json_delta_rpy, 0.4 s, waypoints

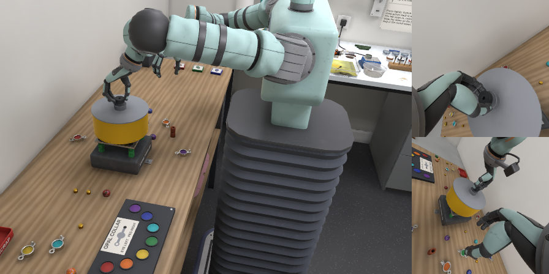R 392 -84 253, 0 0 -100, 83 56 0, 49, tips 13 8 105, 20 70 106, 5 71 105. L 497 94 232, -12 -3 -99, -95 -30 12, 23, tips 13 -21 104, 20 -57 105, 5 -56 105. Base. Camera 99 1081 822, 10 -82 -57, -98 -17 7

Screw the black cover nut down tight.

{"right": {"position": {"x": 0.5, "y": 0.1, "z": -0.2}, "grip": 0.62, "thumb": {"thumb_x": 0.1, "thumb_y": -0.2, "thumb_z": 0.0}, "index": {"index_x": 0.0, "index_y": 0.2, "index_z": 0.0}, "middle": {"middle_x": 0.0, "middle_y": 0.2, "middle_z": 0.0}}, "left": {"position": {"x": 0.0, "y": -0.4, "z": -0.7}, "rotation": {"roll": -0.3, "pitch": 0.1, "yaw": -53.7}, "grip": 0.10, "thumb": {"thumb_x": 0.5, "thumb_y": -13.5, "thumb_z": -3.5}, "index": {"index_x": -1.0, "index_y": 7.4, "index_z": -2.1}, "middle": {"middle_x": 0.0, "middle_y": 7.2, "middle_z": -3.0}}, "base": {"forward": 0.2, "left": 0.0, "turn_left": 0.0}}
